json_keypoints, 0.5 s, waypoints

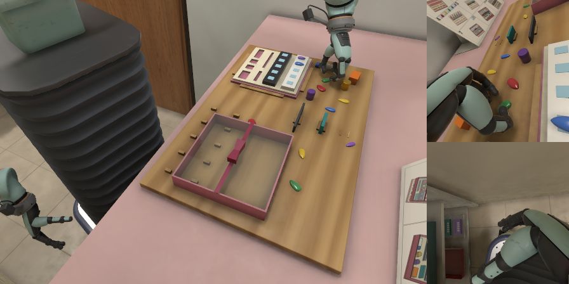R 135 -235 552, 67 57 -47, -5 -60 -80, 81, tips 13 -10 103, 18 89 104, 3 90 105. L 460 481 829, -11 -16 -98, -87 50 1, 12, tips 14 -22 91, 15 -57 91, 5 -37 63. Base. Camera 661 -176 1255, -47 48 -74, 74 68 -2
{"right": {"points": [54.9, -304.0, 608.2, 138.0, -205.2, 591.9, 132.9, -265.5, 511.5], "thumb": [12.7, -10.5, 103.3], "index": [17.8, 89.1, 104.2], "middle": [3.4, 89.7, 105.3]}, "left": {"points": [473.2, 500.1, 946.5, 446.6, 489.0, 829.0, 474.1, 473.2, 828.5], "thumb": [14.2, -22.4, 90.9], "index": [14.5, -56.7, 91.2], "middle": [5.4, -36.7, 62.7]}, "base": [0.0, 0.0, 0.000]}

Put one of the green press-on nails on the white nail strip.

{"right": {"points": [54.9, -304.1, 608.1, 138.0, -205.4, 591.9, 132.9, -265.5, 511.4], "thumb": [12.6, -10.3, 103.3], "index": [17.8, 89.0, 104.3], "middle": [3.4, 89.6, 105.3]}, "left": {"points": [471.5, 496.7, 927.8, 444.9, 485.3, 810.2, 472.7, 469.6, 809.8], "thumb": [13.8, -21.6, 90.1], "index": [14.5, -56.8, 91.2], "middle": [5.0, -36.7, 62.6]}}
